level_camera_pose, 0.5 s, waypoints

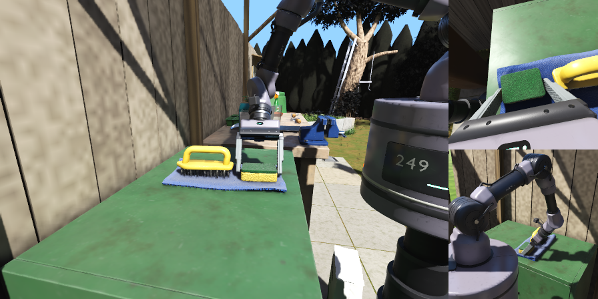R 94 221 596, -8 82 -57, -99 0 14, 100. Camera 251, 0 26 96, 100 1 0
R523555399492582443401500514100

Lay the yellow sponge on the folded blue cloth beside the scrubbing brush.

R524549401492582444401500514100
